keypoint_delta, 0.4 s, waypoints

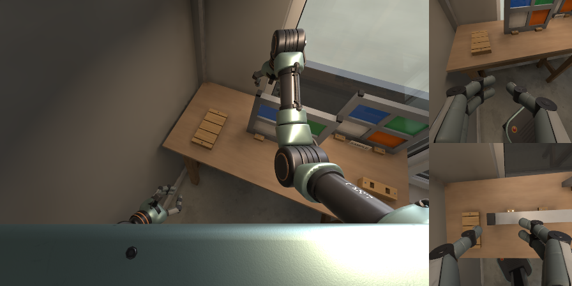R 204 541 541, 6 95 30, 91 7 -40, 62, tips 0 -40 146, 12 39 146, -12 39 146. L -142 709 179, 45 62 64, 78 6 -62, 18, tips 0 18 145, 12 -17 146, -12 -17 146. Base. Head 0 61. Camera 1684, 0 87 48, 100 0 0

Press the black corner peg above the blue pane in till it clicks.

R539481431489474543503491541t500496500i500504500m500504500 L500500500t500500500i500500500m500500500 B500500500
